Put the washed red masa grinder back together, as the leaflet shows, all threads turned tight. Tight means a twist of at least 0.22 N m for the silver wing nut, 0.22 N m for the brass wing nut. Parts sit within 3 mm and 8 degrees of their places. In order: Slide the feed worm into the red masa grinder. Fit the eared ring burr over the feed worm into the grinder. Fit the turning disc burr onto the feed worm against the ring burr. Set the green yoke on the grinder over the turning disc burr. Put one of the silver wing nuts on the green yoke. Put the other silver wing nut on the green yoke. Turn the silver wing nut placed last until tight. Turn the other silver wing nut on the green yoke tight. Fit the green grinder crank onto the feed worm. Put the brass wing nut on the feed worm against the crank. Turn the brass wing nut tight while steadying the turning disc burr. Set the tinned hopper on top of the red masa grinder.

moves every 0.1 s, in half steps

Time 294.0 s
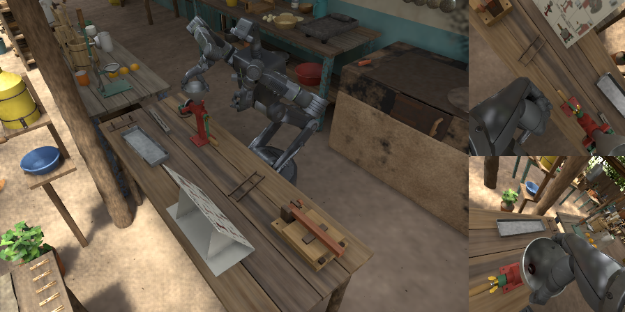C542 R435708608499600500401499515096t516480619i521611620m504605625r487604622l472603603e439657681 L483708569440560552480425563000t521456581i518453624m506456575r490460567l478461560e573698549

R500508503
R500520503
R500522503
R500514503
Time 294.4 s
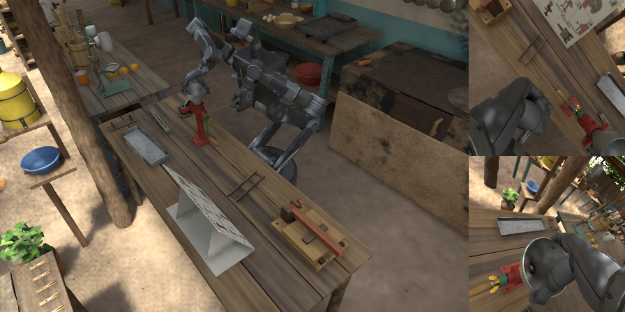C542 R435712608499600500401499515096t516480619i521611620m504605625r487604622l472603603e438658680 L483708569440560552480425563000t521456581i518453624m506456575r490460567l478461560e573698549

R499506504
hold
R502498504
hold
R500498503
Rt495508502i499491503
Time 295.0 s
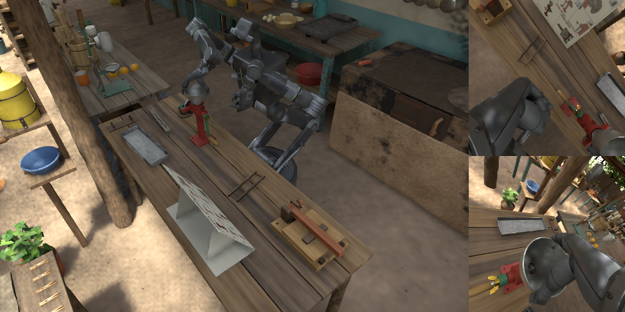C542 R435712608499600500401499515096t516480619i521611620m504605625r487604622l472603603e437658680 L483708569440560552480425563000t521456581i518453624m506456575r490460567l478461560e573698549

Rt496507503i499493503m501491502r501497501
Rt498502501i500498501m501497501r500499500
Rt501500500i500500499m500501500r500501500
Rt501500499i500501499m500501499r500501500l500502499
Rt501499499i500501499m500501499r500502500l500503498
Rt504498499i500502499m500502499r500502499l500503498
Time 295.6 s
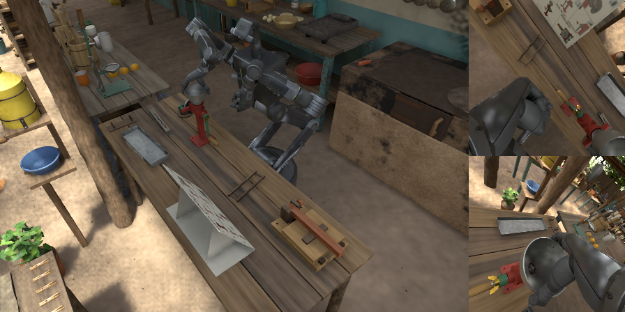C542 R435713608499600500401499515096t517478617i522614618m504608625r487606622l472605602e437658680 L483708569440560552480425563000t521456581i518453624m506456575r490460567l478461560e573698549

Rt504495497i499506496m500507495r500505497l500507495
Rt498493495i499509494m500511492r500514492l500511491
Rt495494495i500506496m500511492r500512493
Ri500502499r500509494l500506495
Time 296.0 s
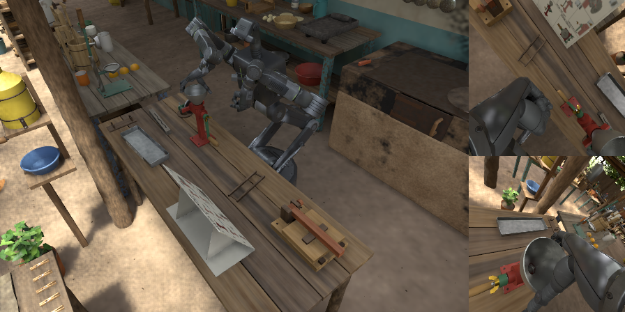C542 R435712608499600500401499515096t515469612i521622613m504620617r487619614l472616593e437658680 L483708569440560552480425563000t521456581i518453624m506456575r490460567l478461560e573698549

Ri500499501
Rt499501501
Rt499501501i500499501
Rt500502501
Rt500502501l500501499
